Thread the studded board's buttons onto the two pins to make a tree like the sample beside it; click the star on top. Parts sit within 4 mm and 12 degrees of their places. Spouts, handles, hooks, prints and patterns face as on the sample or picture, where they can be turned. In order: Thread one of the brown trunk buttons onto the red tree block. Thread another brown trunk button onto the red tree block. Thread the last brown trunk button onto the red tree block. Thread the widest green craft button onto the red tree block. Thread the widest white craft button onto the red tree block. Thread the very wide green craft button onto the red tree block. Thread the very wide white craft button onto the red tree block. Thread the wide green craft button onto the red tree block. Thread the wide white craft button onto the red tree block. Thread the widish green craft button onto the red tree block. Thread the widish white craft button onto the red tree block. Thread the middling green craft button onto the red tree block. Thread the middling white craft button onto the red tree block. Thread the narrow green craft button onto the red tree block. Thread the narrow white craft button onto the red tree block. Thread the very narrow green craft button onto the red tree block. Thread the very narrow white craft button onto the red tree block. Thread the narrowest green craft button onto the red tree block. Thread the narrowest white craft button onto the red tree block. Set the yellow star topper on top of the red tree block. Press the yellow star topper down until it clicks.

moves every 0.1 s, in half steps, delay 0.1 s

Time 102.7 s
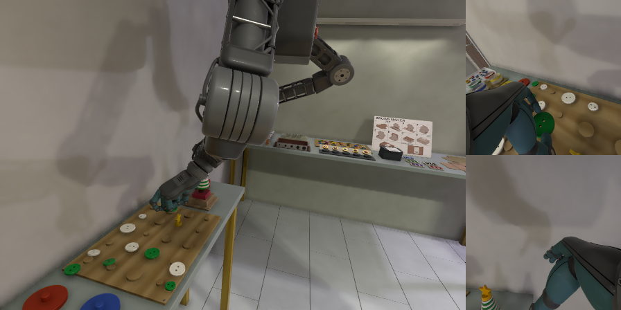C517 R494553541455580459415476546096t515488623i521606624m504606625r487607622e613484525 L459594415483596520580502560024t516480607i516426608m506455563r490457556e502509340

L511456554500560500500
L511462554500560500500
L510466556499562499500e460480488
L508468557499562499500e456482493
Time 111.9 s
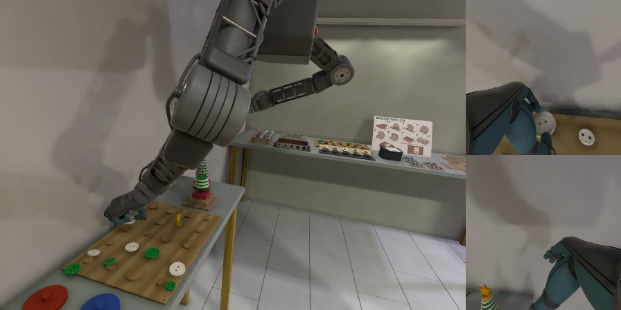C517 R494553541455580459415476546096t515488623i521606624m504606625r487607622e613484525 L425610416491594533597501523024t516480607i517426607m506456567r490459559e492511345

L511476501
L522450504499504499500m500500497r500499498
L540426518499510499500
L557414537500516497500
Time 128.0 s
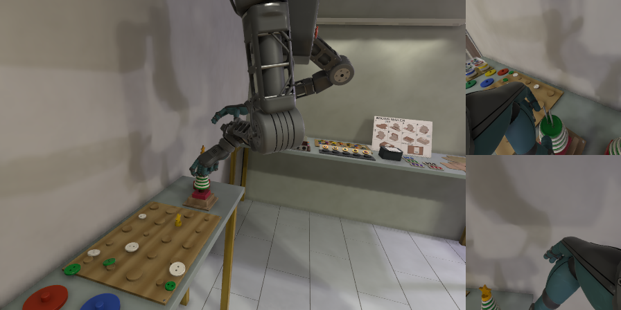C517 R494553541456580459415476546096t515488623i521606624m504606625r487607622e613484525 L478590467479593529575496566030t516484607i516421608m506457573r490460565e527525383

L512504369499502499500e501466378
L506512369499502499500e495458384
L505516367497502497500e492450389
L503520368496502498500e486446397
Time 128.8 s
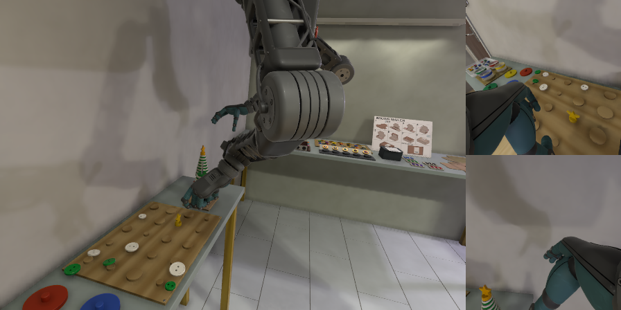C517 R494553541456580459415476546096t515488623i521606624m504606625r487607622e613484525 L481594414483595527577496563030t516484607i516421608m506457574r490460566e524506339

L495534371496502498500e467440441
L494538374497502497500e469446453
L492542373497502497500e471454462
L492544392e479470476
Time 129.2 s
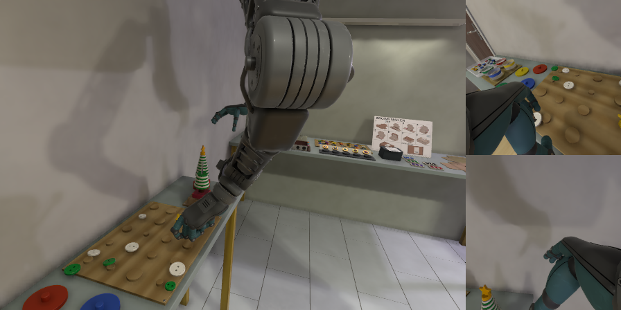C517 R494553541456580459415476546096t515488623i521606624m504606625r487607622e613484525 L480600391484595526578496562030t516484607i516421608m506457574r490460566e517494326

L490544420e488488492
L494534454
hold
L499504496
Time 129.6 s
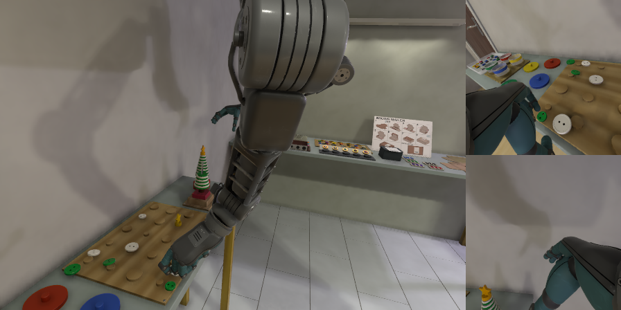C517 R494553541455580459415476546096t515488623i521606624m504606625r487607622e613484525 L478609371486596525579496561030t516484607i516421608m506457574r490460566e514490324

hold
hold
L489506515503504503500
L478514530505508506500
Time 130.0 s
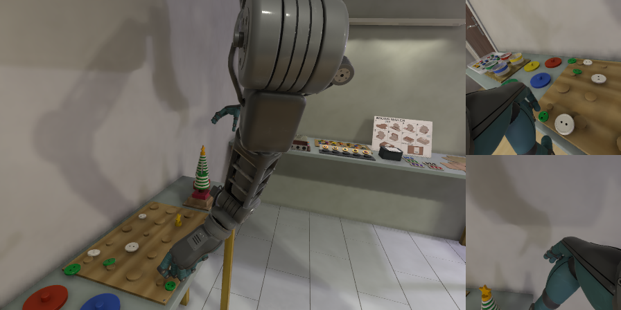C517 R494553541455580459415476546096t515488623i521606624m504606625r487607622e613484525 L477610370485596525579496561030t516484607i516421608m506457574r490460566e514490324

L474526537508512509500
L478534533508512509500
L486534520
L494524511
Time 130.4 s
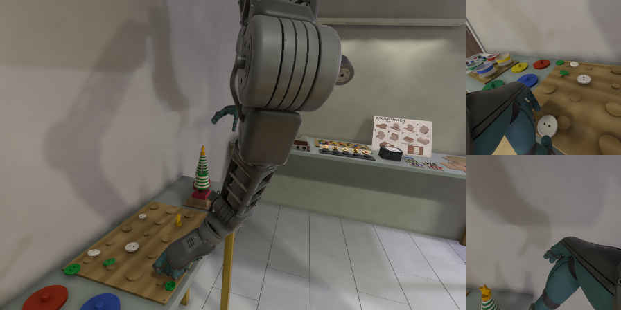C517 R494553541455580459415476546096t515488623i521606624m504606625r487607622e613484525 L473616377482593531583498555030t516484607i516421608m506457574r490460566e515495328

L498512504
L500504500
hold
hold
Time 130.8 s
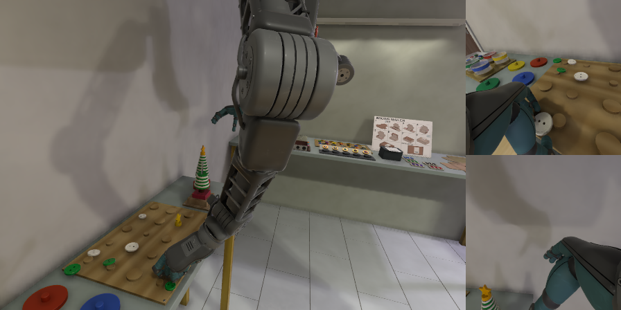C517 R494553541455580459415476546096t515488623i521606624m504606625r487607622e613484525 L472618378482593531584498555030t516484607i516421608m506457574r490460566e516498330

L501502499t501496499i501506500
L501504499t501489499i501512500
Lt501489499i501511500
Lt500499499i500500499
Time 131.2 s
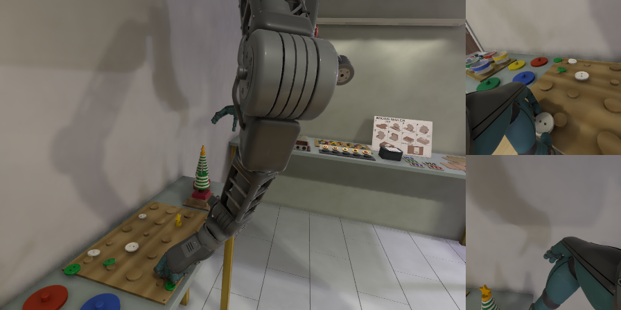C517 R494553541455580459415476546096t515488623i521606624m504606625r487607622e613484525 L472619377482593531584498555021t516479607i517429608m506457574r490460566e516498330

Lt500496499i500502498m500500498r500500498
L500500500m500500497r500500497
L499492499t500498499i500502499m500500497r500500497
L500482497t501496499i501504499m500500497r500499498
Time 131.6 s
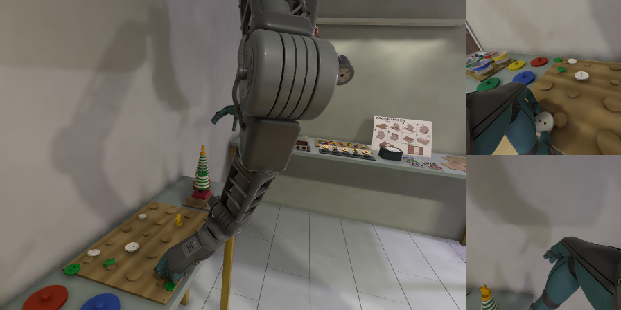C517 R494553541455580459415476546096t515488623i521606624m504606625r487607622e613484525 L472619377482593531583498555020t516478606i517428607m506456572r490460563e516498330

L500468497r500499498
L501458499t501496499i501505499m500500497r500499498
L500470500m500500497r500500497
L500488500t500496499m500500497r500499497
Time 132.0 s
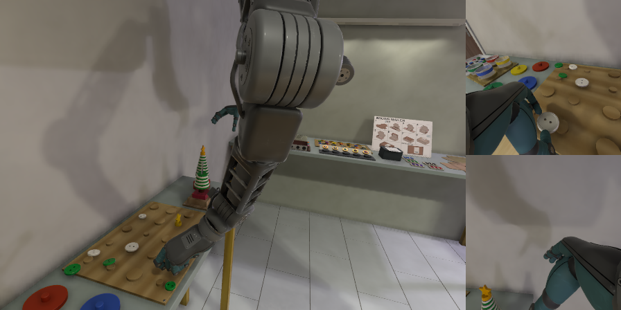C517 R494553541455580459415476546096t515488623i521606624m504606625r487607622e613484525 L472612377482593531584498555018t517476606i517430607m506456568r490458561e515494327

Lt500496500i500503500m500500497
Lt500495499i500503499m500500497r500499498
Lt500502501i500499501m500500509r500502508
Lt500499500i500503500m500500508r500502507
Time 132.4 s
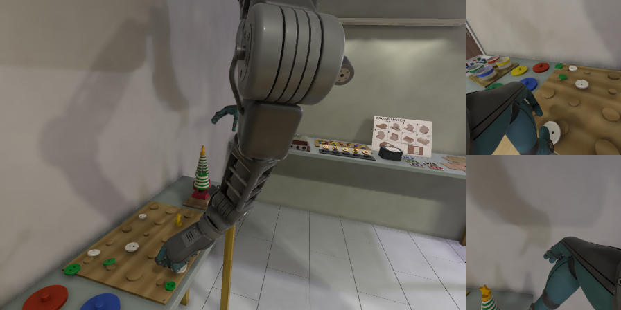C517 R494553541455580459415476546096t515488623i521606624m504606625r487607622e613484525 L472611377482593531583498555010t517471605i518435606m506456565r490458558e515493326

Lt500502501i499499502
L503498495t499509501i498490501m500500503r500500502
L511492482t498513503i498486501m500500502
L522488470t499510501
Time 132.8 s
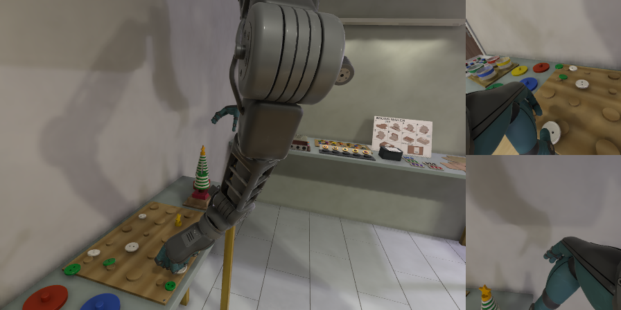C517 R494553541455580459415476546096t515488623i521606624m504606625r487607622e613484525 L473611376482593531584498555019t517477607i517429608m506457574r490460565e515493326

L525488465
L522490470
L511494482
hold
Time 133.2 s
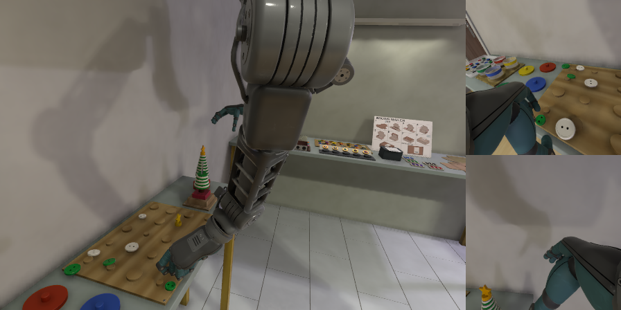C517 R494553541455580459415476546096t515488623i521606624m504606625r487607622e613484525 L477609370482593531584498555030t516484607i516422608m506457574r490460566e515488323

hold
hold
hold
L503502506497484494500
L508504512496470490500
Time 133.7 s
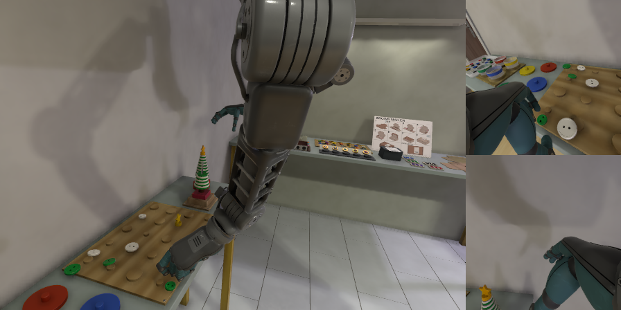C517 R494553541455580459415476546096t515488623i521606624m504606625r487607622e613484525 L477609370482593531583498555030t516484607i516422608m506457574r490460566e514488322

L512506519495464488500
L512506516495468491500
L505504512497480494500
hold
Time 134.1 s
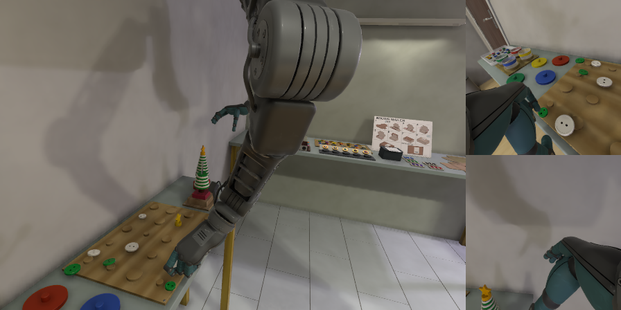C517 R494553541455580459415476546096t515488623i521606624m504606625r487607622e613484525 L479610373482595524568494574030t516484607i516422608m506457574r490460566e518492326

L500500500
hold
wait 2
L487506512503506503500
L474514525505510509500
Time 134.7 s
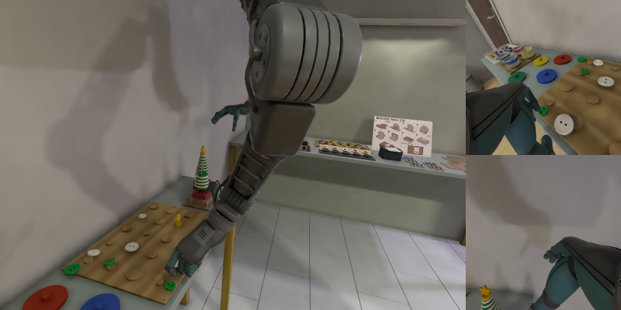C517 R494553541455580459415476546096t515488623i521606624m504606625r487607622e613484525 L479610373483596524567494574030t516484607i516422608m506457574r490460566e519493326

L467528532506512510500e495530521
L476536530506510510500e496532525
L482532519505506506500
L494524511
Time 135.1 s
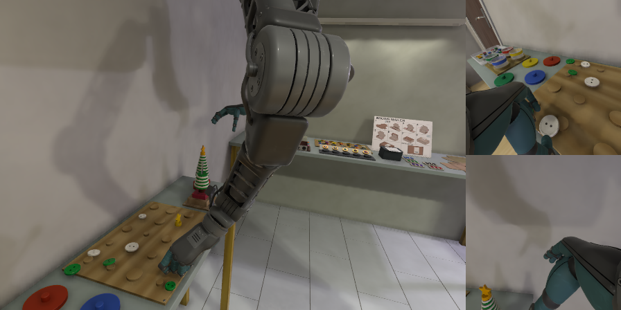C517 R494553541455580459415476546096t515488623i521606624m504606625r487607622e613484525 L474615378479593529572495569030t516484607i516422608m506457574r490460566e518498330

hold
L499504501
hold
hold
L500502497t501497499i501506500
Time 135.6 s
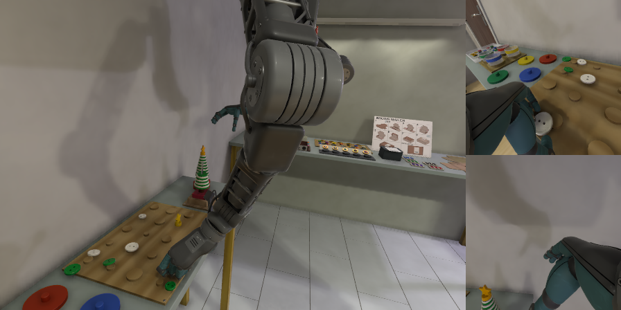C517 R494553541455580459415476546096t515488623i521606624m504606625r487607622e613484525 L473618380478593530573495568030t516484607i516422608m506457574r490460566e518500332

L500504497t501489499i501512500
L500504497t500494499
Lt500497500i501505500
Lt500499499i501503498m500500499
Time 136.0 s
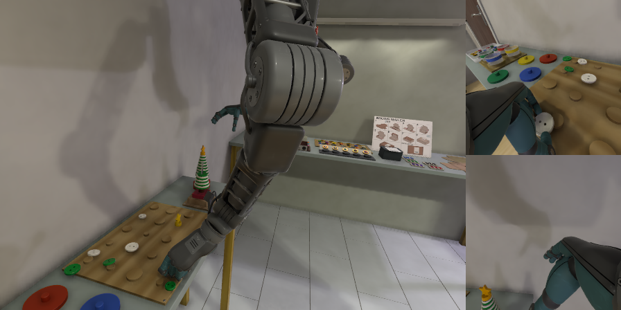C517 R494553541455580459415476546096t515488623i521606624m504606625r487607622e613484525 L473619379478593530573495568021t517480607i517430608m506457574r490460566e518501333

L500500500t500494498i501506497m500500497r500500497
L501492499t500490497i501509496
L501482499m500500497r500500497
L500468497t501489496i502511496m500500497r500500497
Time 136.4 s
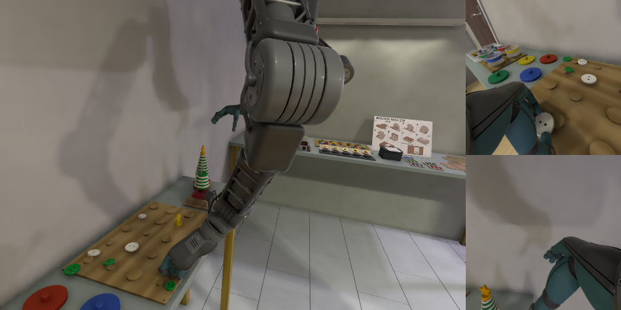C517 R494553541455580459415476546096t515488623i521606624m504606625r487607622e613484525 L473618379478593530573495568021t517479607i517430607m506457572r490460563e518500332

L500458500t500492498i501508498m500500497
L501470499t500495498i501506498m500500497r500500497
Li501506498m500500497r500499497
Lm500500497
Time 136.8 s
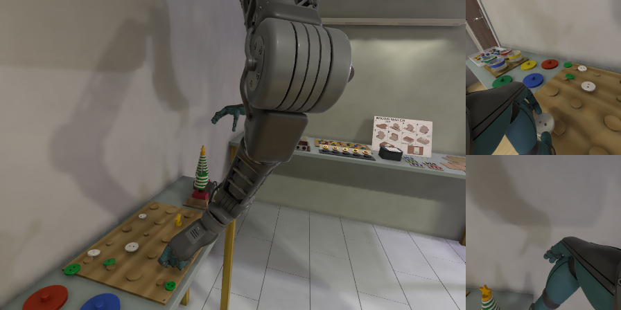C517 R494553541455580459415476546096t515488623i521606624m504606625r487607622e613484525 L473611379478593530573495568021t517479607i517430608m506456568r490460560e518496328

L500500500m500500497r500499498
L500494500
L501472507m500499498r500499498
L500446518499502501500
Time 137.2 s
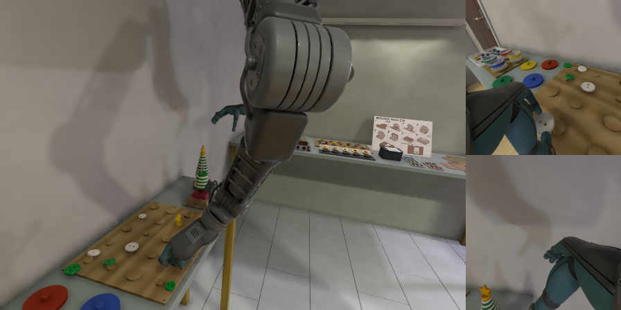C517 R494553541455580459415476546096t515488623i521606624m504606625r487607622e613484525 L473610379478593530573495568021t517479607i517430608m506456564r490458557e518496328

L502424547497504500500e490476482
L501414574496506496500e492490491
L504416598495506494500t500494498i501507498r500499500e501512507
L507428607492508494500t500493497i501508497e513534526
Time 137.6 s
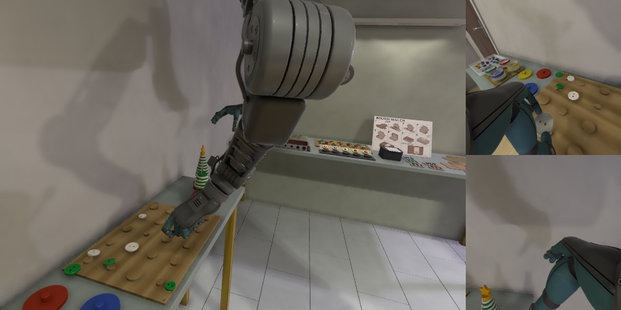C517 R494553541455580459415476546096t515488623i521606624m504606625r487607622e613484525 L474595390481594529575495566021t517479607i517430608m506455563r490458556e516491325

L506438615492508494500t500492497i501509497e519552545
L505446619492508494500t500493497i501508497m500499499e521564559
L507452622493510493500t500495498i501506498e520572573
L506458624493510493500e518574586
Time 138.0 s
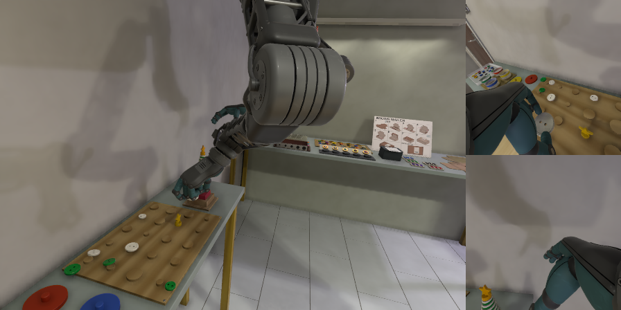C517 R494553541455580459415476546096t515488623i521606624m504606625r487607622e613484525 L476582413486596524578496563022t517479607i517430608m506455563r490457556e520501333

L506462626493510493500e514574600
L506466626492510494500e509570612
L507472628492508494500e503562621
L508480627495508494500e499552625
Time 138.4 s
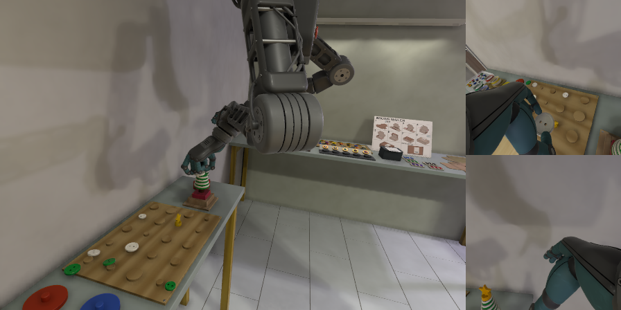C517 R494553541455580459415476546096t515488623i521606624m504606625r487607622e613484525 L477576436492598520581495558022t517479607i517430608m506454562r490457556e523516353

L506488624496506496500e496540622
L506496609496506496500e492530611
L504502582e494516583
L503508551e496508549
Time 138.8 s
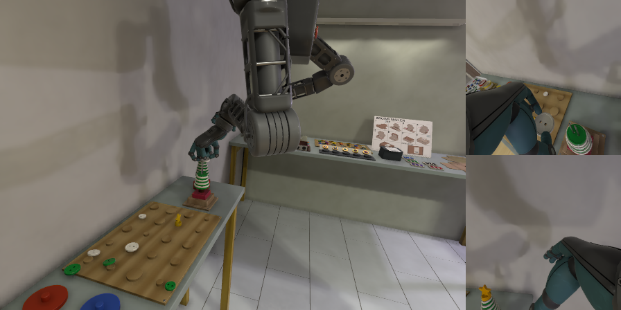C517 R494553541455580459415476546096t515488623i521606624m504606625r487607622e613484525 L479573463497599515584494554022t517479607i517430608m506454562r490457556e522525378

L503508521t500494498i501507498
L501504507500500500500
hold
L499500499
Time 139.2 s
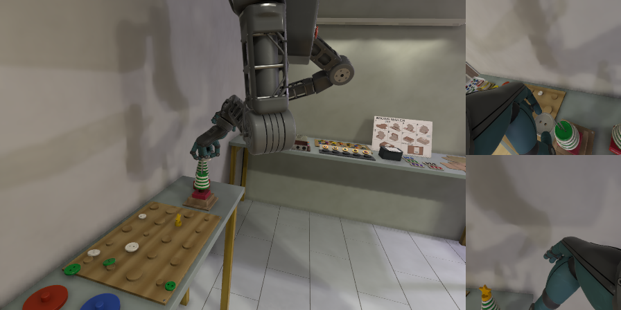C517 R494553541455580459415476546096t515488623i521606624m504606625r487607622e613484525 L479574467497599515584494554022t517479607i517430608m506454562r490457556e522526385

hold
hold
L501502499
hold
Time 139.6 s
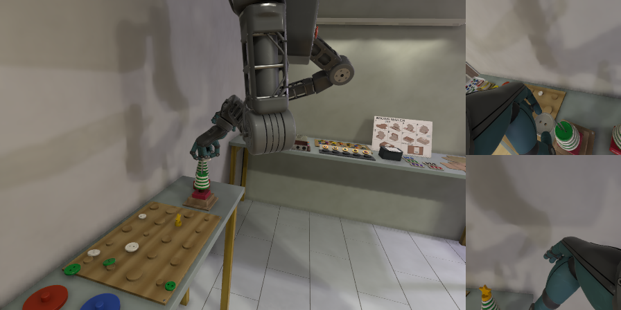C517 R494553541455580459415476546096t515488623i521606624m504606625r487607622e613484525 L479574467497599515584494554022t517479607i517430608m506454562r490457556e522526385

hold
hold
L489506515
L480512529501498501500
L481514527
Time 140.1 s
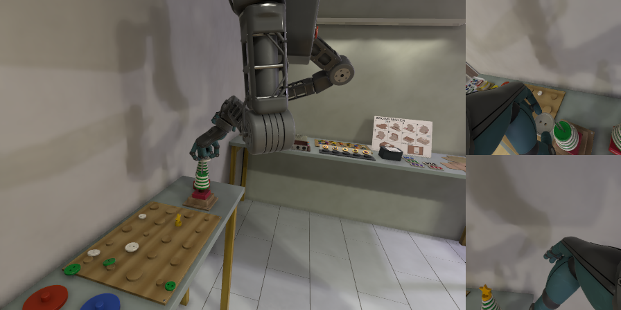C517 R494553541456580459415476546096t515488623i521606624m504606625r487607622e613484525 L479575468497599515584494554022t517479607i517430608m506454562r490457556e522526385

L492512512
L497510503
L499508501
L500508500
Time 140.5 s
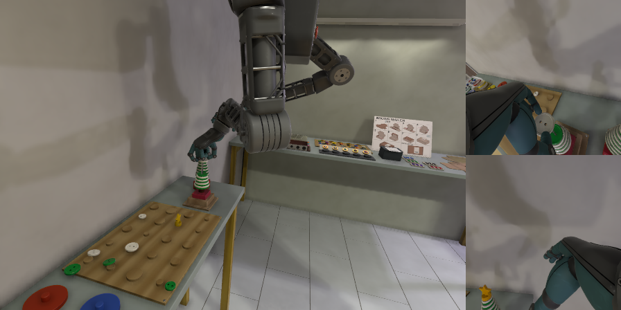C517 R494553541455580459415476546096t515488623i521606624m504606625r487607622e613484525 L476578471496599516583494555022t517479607i517430608m506454562r490457556e520527389

L500508500
hold
L500502500
hold
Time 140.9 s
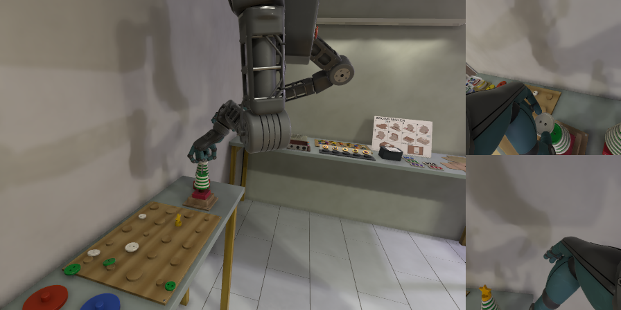C517 R494553541455580459415476546096t515488623i521606624m504606625r487607622e613484525 L476579472496599516583494555022t517479607i517430608m506454562r490457556e520527389

hold
L500512500
L500526500
L500540500
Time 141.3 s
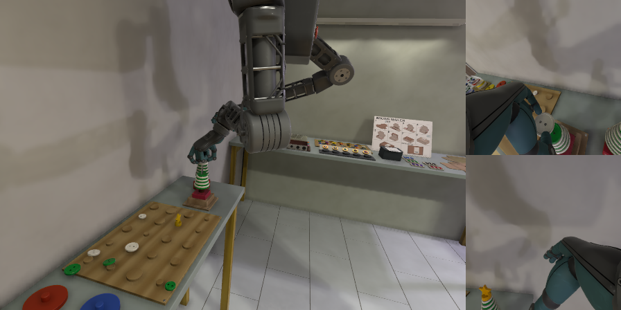C517 R494553541455580459415476546096t515488623i521606624m504606625r487607622e613484525 L476581471496599516583494555022t517479607i517430608m506454562r490457556e520527389

L500548500
L500542500
L500528500
L500514500
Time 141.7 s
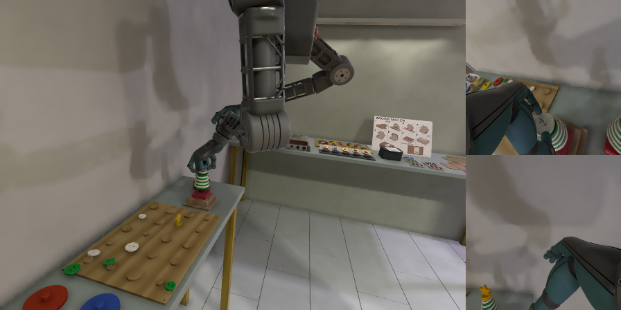C517 R494553541455580459415476546096t515488623i521606624m504606625r487607622e613484525 L476589471496599516583494555022t517479607i517430608m506454562r490457556e520527390

hold
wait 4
L501498501
hold
hold
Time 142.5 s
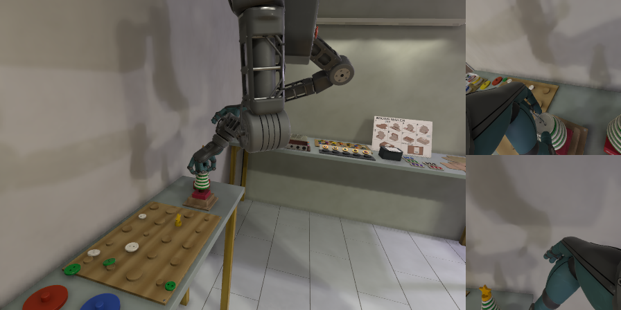C517 R494553541455580459415476546096t515488623i521606624m504606625r487607622e613484525 L476590471496599516583494555022t517479607i517430608m506454562r490457556e520527390

hold
Lt500495498i501505499
Lt500498500i500502500
Lt500501500i500499500
Lt500504500i500497500
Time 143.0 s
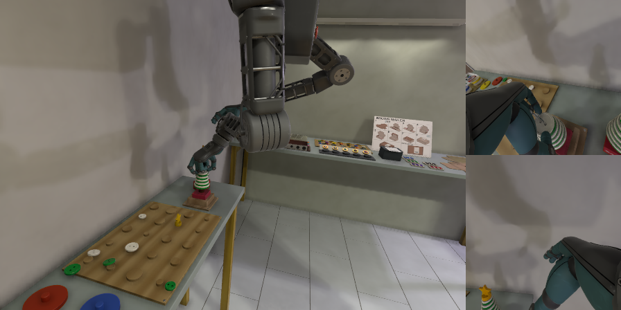C517 R494553541455580459415476546096t515488623i521606624m504606625r487607622e613484525 L476590472496599516583494555022t517479607i517429608m506454562r490457556e520527390

Lt499505500i499495500
Lt499503500i499495500m500500501r500501501
Lm500501505r500502505
Lt500499499i500499499m500501506r500501505
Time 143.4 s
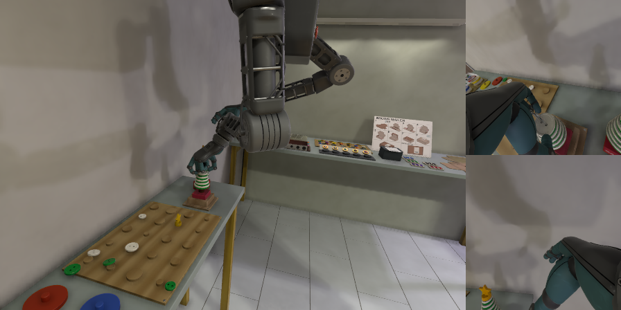C517 R494553541455580459415476546096t515488623i521606624m504606625r487607622e613484525 L476590472496599516583494555028t516483607i516425608m506454563r490457556e520527390

L499498499m500500506r500501505
L499492484m500500506r500501505e494500481
L498484462m500501505r500501504
L484486428500502500500r500501503
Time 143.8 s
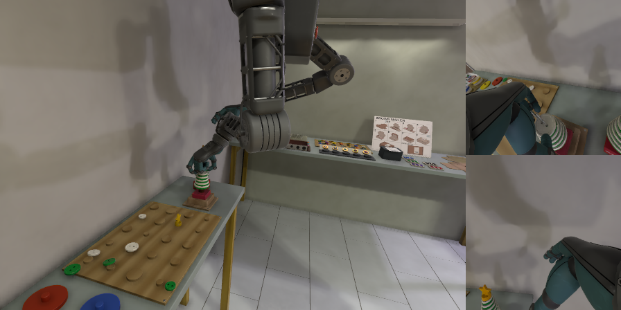C517 R494553541455580459415476546096t515488623i521606624m504606625r487607622e613484525 L476590471496599516583494555028t516482606i516424607m506455569r490459562e520527389

L467492403501502501500m500501502
L451502388503504503500m500500501e482480393
L444508386504504504500e475472391
L440512387504504504500e471466395
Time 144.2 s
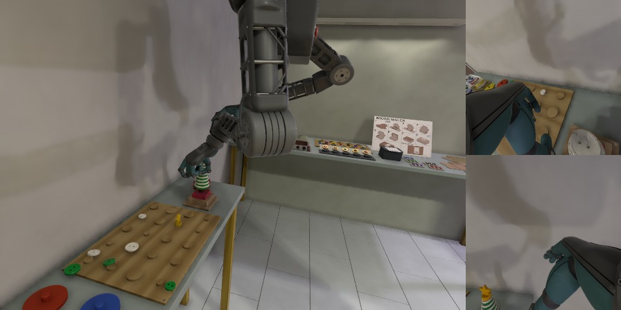C517 R494553541456580459415476546096t515488623i521606624m504606625r487607622e613484525 L470588453496598517584494553027t516482606i516424607m506457574r490460566e518524372

L438516389504504504500e472460402
L434518390504506504500e468454408
L433520391505506506500e468450413
L433522391505506506500e468448422
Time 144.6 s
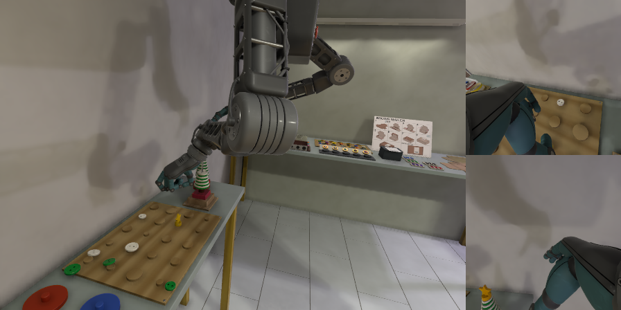C517 R494553541455580459415476546096t515488623i521606624m504606625r487607622e613484525 L457590430493598520586496550027t516482606i516424607m506456574r490460566e512516351

L432524394505506506500e467446430
L431524395505506506500e468446440
L431526395505506506500e469450450
L430528394505504506500e473456460
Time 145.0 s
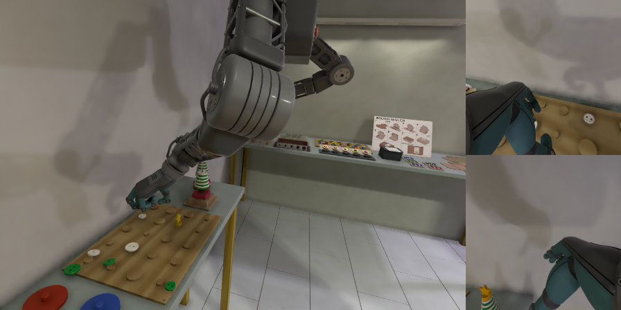C517 R494553541456580459415476546096t515488623i521606624m504606625r487607622e613484525 L443595409490596524589497546027t516482606i516424607m506456574r490460566e505505336

L428530395505504506500e475464469
L428532398504504504500e476472479
L429534400503506506500e477482489
L428536401503504506500e479494497
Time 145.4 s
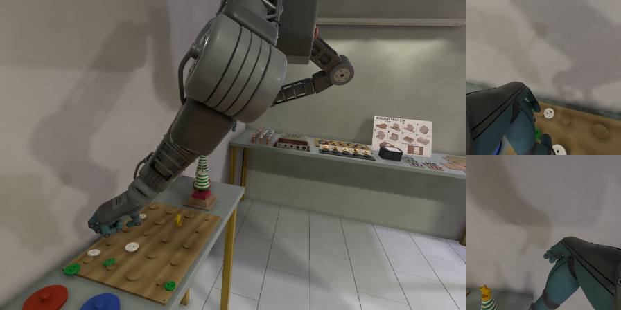C517 R494553541455580459415476546096t515488623i521606624m504606625r487607622e613484525 L428601388488595528591499543027t516482606i516424607m506456574r490460566e500497330

L433540407503504503500e480506507
L443538430503502503500e482516516
L459534454e487520522
L480522480e493516517
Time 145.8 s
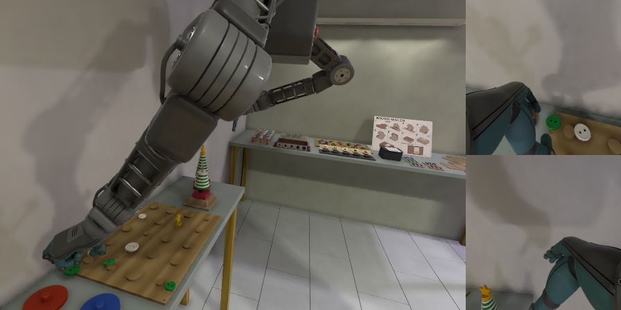C517 R494553541455580459415476546096t515488623i521606624m504606625r487607622e613484525 L414608369486594531592501540027t516482606i516424607m506456574r490460566e495498331

L493508493e498506507
Le500502500
hold
L498500504
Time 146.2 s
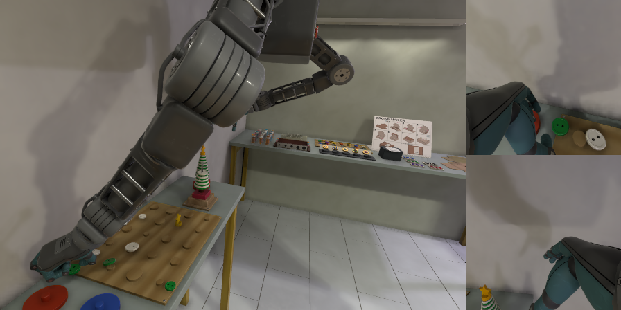C517 R494553541455580459415476546096t515488623i521606624m504606625r487607622e613484525 L412611366486594531592501540027t516482606i516424607m506456574r490460566e494500333

L492506518
L485514532
L485528537
L488538529
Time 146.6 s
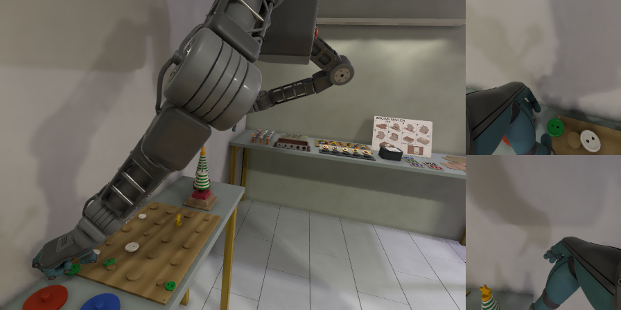C517 R494553541455580459415476546096t515488623i521606624m504606625r487607622e613484525 L410613370486594531592501540027t516482606i516424607m506456574r490460566e493502335

L495536518
L498524507
hold
hold
